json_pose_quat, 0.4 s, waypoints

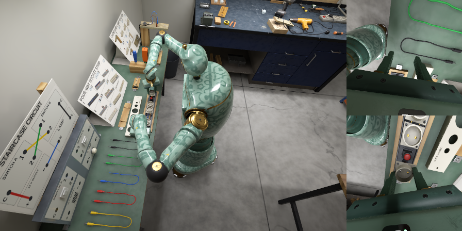R 397 -142 87, 0 -2 -100, 89 46 0, 41. L 396 255 91, 0 0 -100, 100 1 0, 52. Base. Camera 219 722 1085, 0 -56 -83, -99 -8 6
{"right": {"position": [0.397, -0.142, 0.087], "rotation": [0.006, 0.521, 0.853, -0.007], "gripper": 0.041}, "left": {"position": [0.396, 0.255, 0.091], "rotation": [0.001, -0.705, -0.709, -0.003], "gripper": 0.052}, "base": [0.000, 0.000, 0.000]}

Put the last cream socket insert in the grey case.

{"right": {"position": [0.396, 0.003, 0.084], "rotation": [0.005, 0.530, 0.848, -0.003], "gripper": 0.031}, "left": {"rotation": [-0.001, -0.705, -0.709, -0.003]}}
